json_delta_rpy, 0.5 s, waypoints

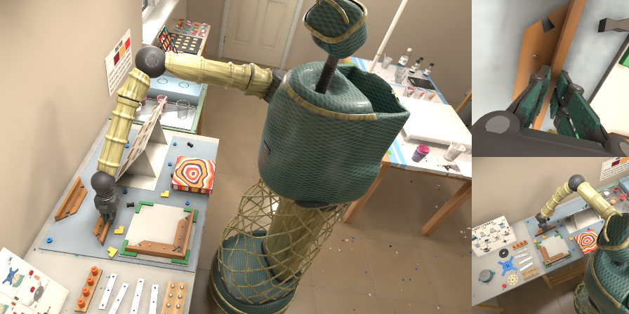R 795 -105 847, -1 0 -100, -93 38 0, 11. Base. Camera 761 792 2067, -35 -64 -68, -93 34 16

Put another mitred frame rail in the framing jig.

{"arm": {"position": {"x": -31.9, "y": -1.3, "z": 60.2}, "rotation": {"roll": -0.3, "pitch": 0.1, "yaw": 11.1}, "grip": 0.00}, "base": {"forward": 0.6, "left": 0.0, "turn_left": 0.0}}
